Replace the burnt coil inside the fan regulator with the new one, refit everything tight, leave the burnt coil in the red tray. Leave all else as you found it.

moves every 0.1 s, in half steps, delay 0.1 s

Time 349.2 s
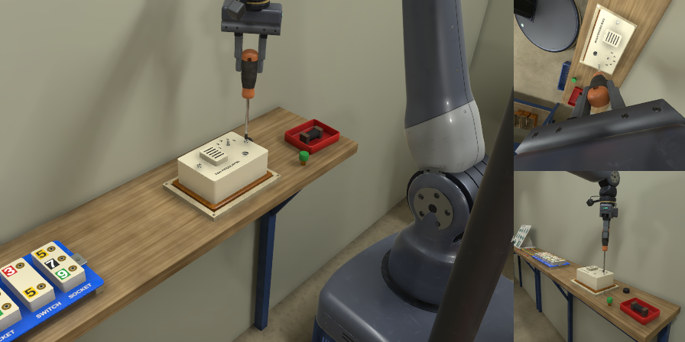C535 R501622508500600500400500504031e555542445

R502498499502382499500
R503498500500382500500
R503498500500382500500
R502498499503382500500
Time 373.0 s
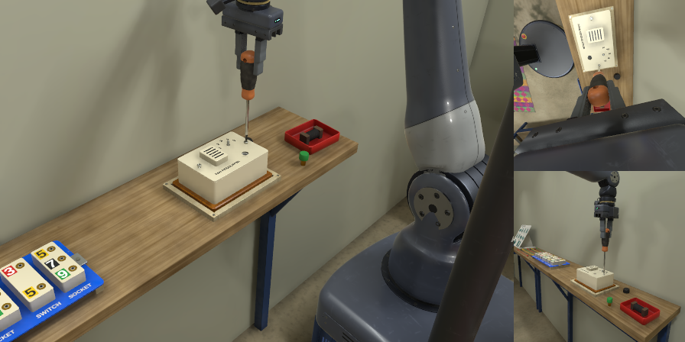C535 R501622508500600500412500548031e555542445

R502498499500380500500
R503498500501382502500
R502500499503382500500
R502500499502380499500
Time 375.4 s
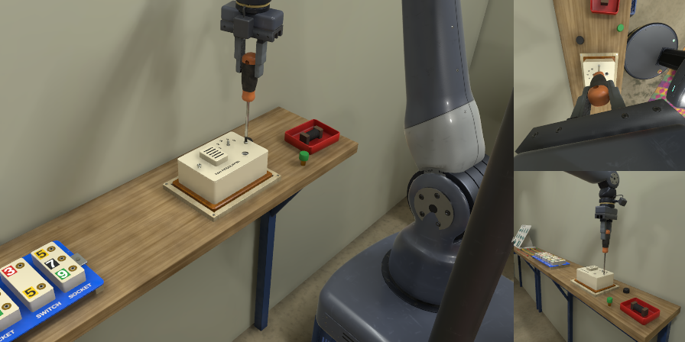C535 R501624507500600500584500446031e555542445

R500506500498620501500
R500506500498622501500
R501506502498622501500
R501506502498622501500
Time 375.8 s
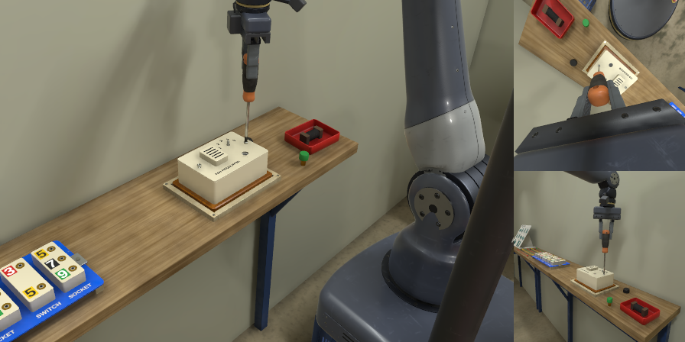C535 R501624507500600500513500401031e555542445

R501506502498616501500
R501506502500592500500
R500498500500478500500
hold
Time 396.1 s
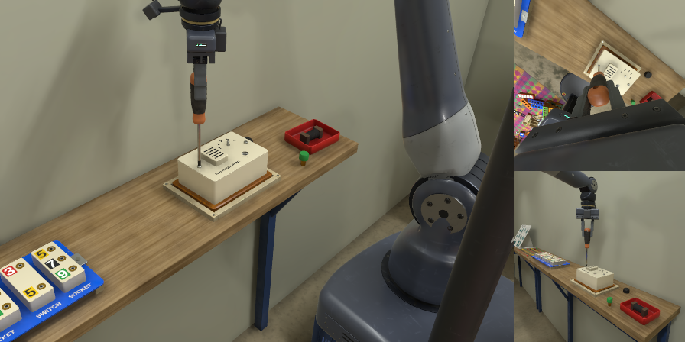C535 R479623483499600500487500599031e548542437

R502488499499452498500
R501494502500408500500
R501498502501386502500
R503498500501382502500
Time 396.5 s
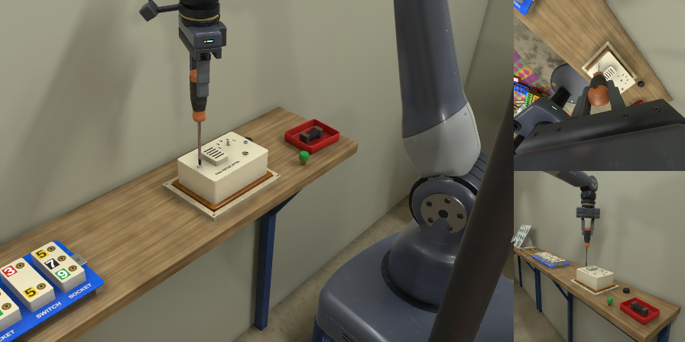C535 R479622483500600499454500589031e548542438

R502498499503382500500
R500498500503380500500
R500498500500380500500
R503500500500380500500
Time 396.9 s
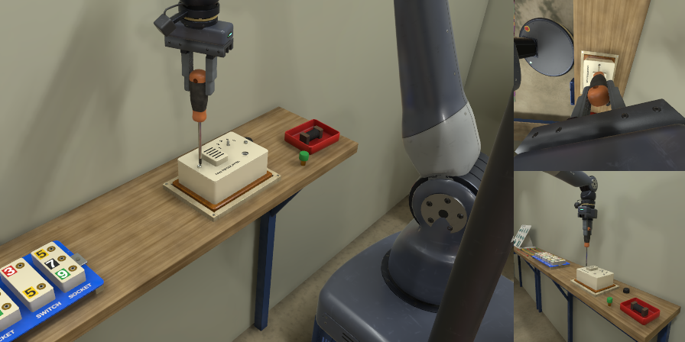C535 R478622483500600500402500521031e548542437

R503500500501380502500
R502498499501382502500
R502498499502380499500
R502498499503382500500
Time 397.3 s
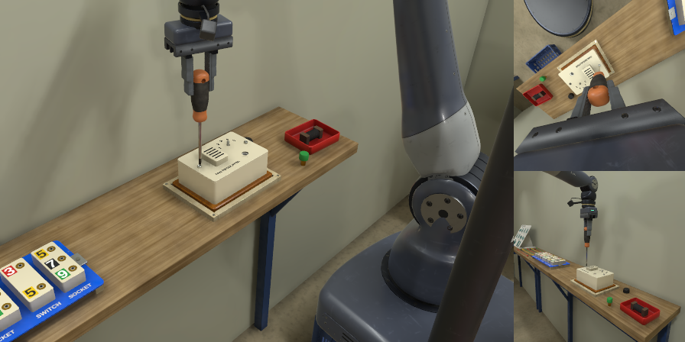C535 R478622483500600499422499437031e547542438

R502498499501380502500
R503498498500382500500
R504498499502382499500
R502498499503382500500
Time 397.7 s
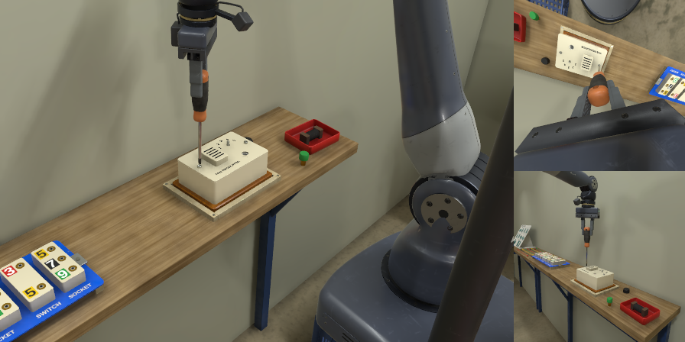C535 R478622482500600500489500401031e547542438

R502498499501382502500
R504500499501380502500
R504498499501380502500
R503498500503382500500
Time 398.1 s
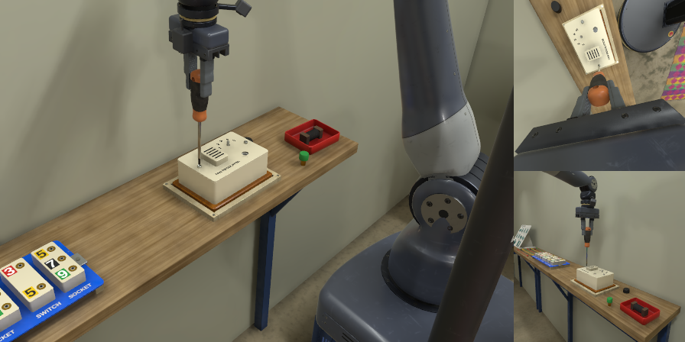C535 R478622482500600500577500437031e548542437

R503498500503380500500
R503500500500390500500
R503506500500430500500
R503512500500482500500
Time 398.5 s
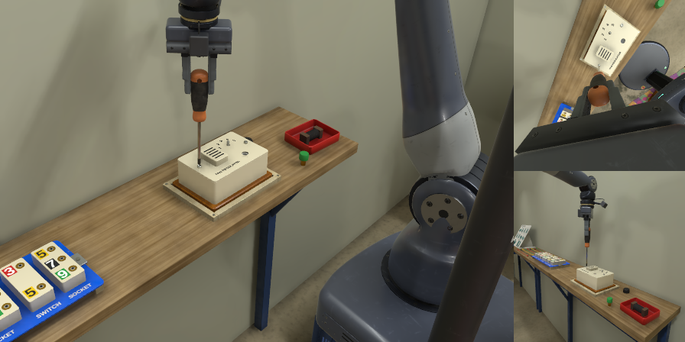C535 R479622482500600500599500517031e548542437

R502510499500546500500
R502508499500594500500
R500506500497616500500
R501506502497620500500
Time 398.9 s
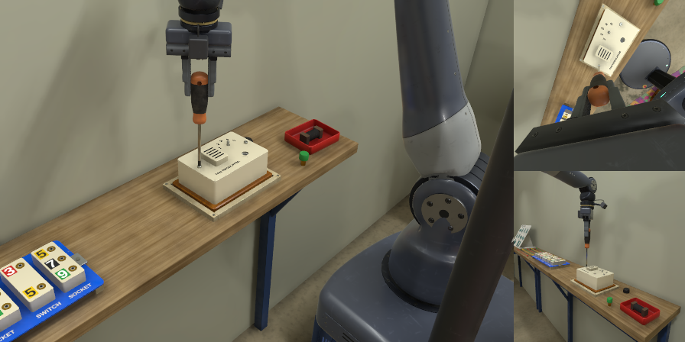C535 R479623482500600501600500494031e548542437

R501506502497622500500
R501506502500622500500
R501506502499620498500
R501506502499618498500
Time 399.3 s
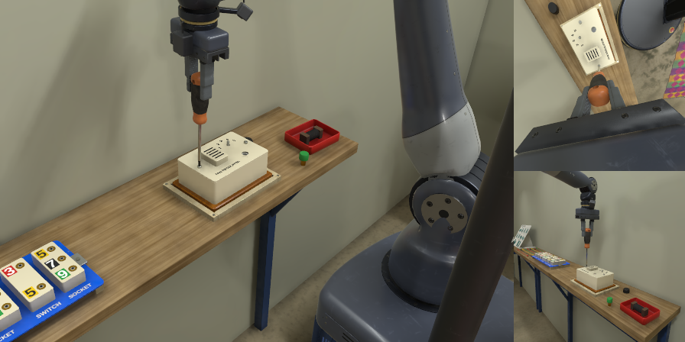C535 R478623482500600500558500419031e547542437

R501506502499620498500
R503506500499622498500
R504506502499622498500
R504506502499622498500
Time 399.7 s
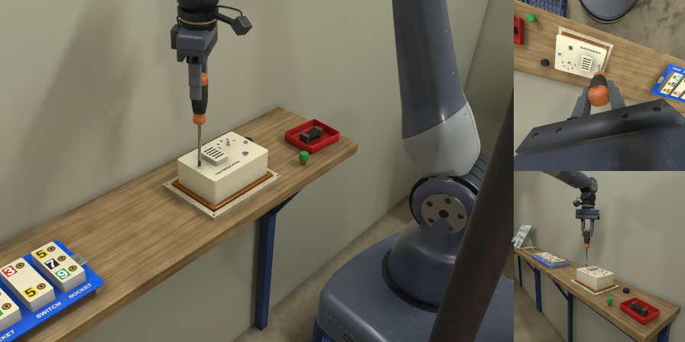C535 R478623482500600500475500403031e547543438

R504506502499622498500
R504506502499620498500
R504506502499622498500
R506506501499620498500
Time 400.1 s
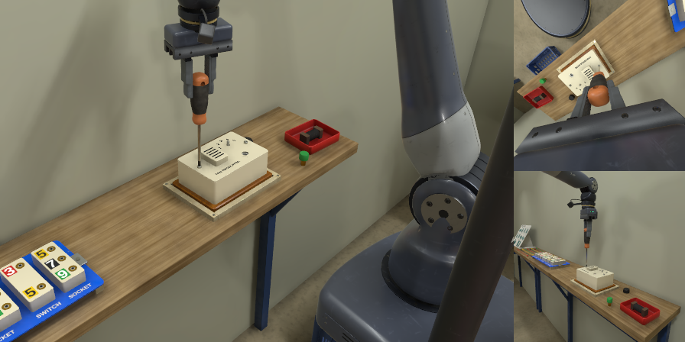C535 R478623483499600500409499459031e547542438

R504506499499620498500
R504506499499622498500
R504506499498622497500
R504506499496620498500
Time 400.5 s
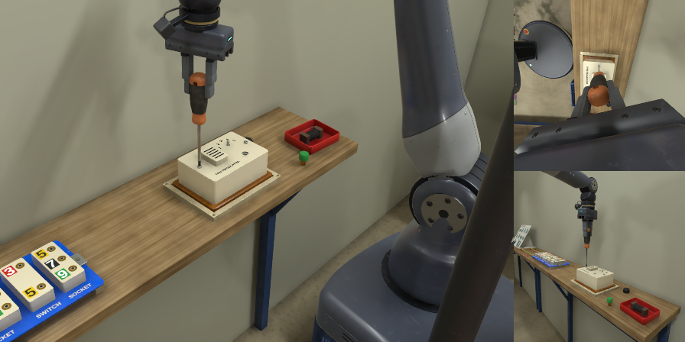C535 R479623483499600500406499535031e548542438

R504506499497622500500
R504506499497612500500
R503506498499570498500
R502506499499528498500
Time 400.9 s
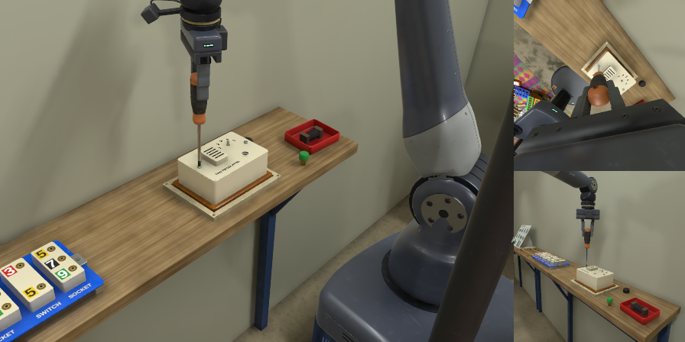C535 R479623483499600500476500597031e548542437

hold
hold
R504496499
R504490499499492498500
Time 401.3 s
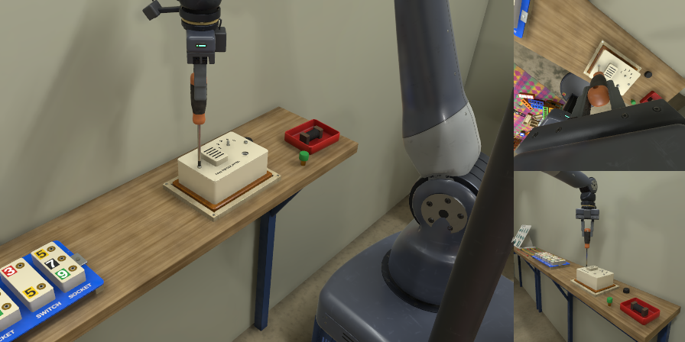C535 R479623483499600500488500599031e548542437

R503488500500452500500
R500494500500406500500
R500498500500386500500
R501498502503382500500
